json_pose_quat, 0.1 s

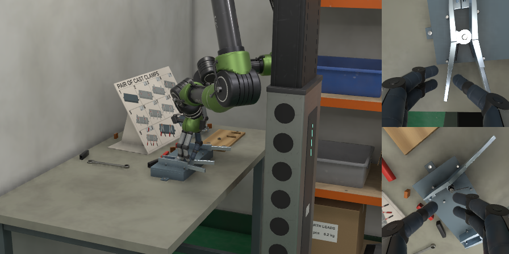R 287 -144 926, 2 2 -100, -88 47 -1, 22, tips 0 -20 145, 12 19 146, -12 18 146. L 217 63 885, 8 12 -99, -20 -97 -13, 21, tips 0 20 146, 12 -19 147, -12 -19 146. Base. Camera -558 1832 1549, 38 -88 -28, -92 -40 0
{"right": {"position": [0.287, -0.144, 0.926], "rotation": [0.014, -0.513, 0.858, 0.002], "gripper": 0.022, "thumb": [0.000, -0.020, 0.145], "index": [0.012, 0.019, 0.146], "middle": [-0.012, 0.018, 0.146]}, "left": {"position": [0.217, 0.063, 0.885], "rotation": [0.064, -0.992, 0.103, -0.034], "gripper": 0.021, "thumb": [0.000, 0.020, 0.146], "index": [0.012, -0.019, 0.147], "middle": [-0.012, -0.019, 0.146]}, "base": [0.000, 0.000, 0.000]}

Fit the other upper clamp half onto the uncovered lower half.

{"right": {"position": [0.296, -0.165, 0.924], "rotation": [0.041, -0.290, 0.956, 0.008], "middle": [-0.012, 0.019, 0.146]}, "left": {"position": [0.242, 0.076, 0.923], "rotation": [0.016, -0.999, 0.038, -0.012], "gripper": 0.022, "thumb": [0.000, 0.021, 0.146], "index": [0.012, -0.019, 0.146], "middle": [-0.012, -0.019, 0.147]}}
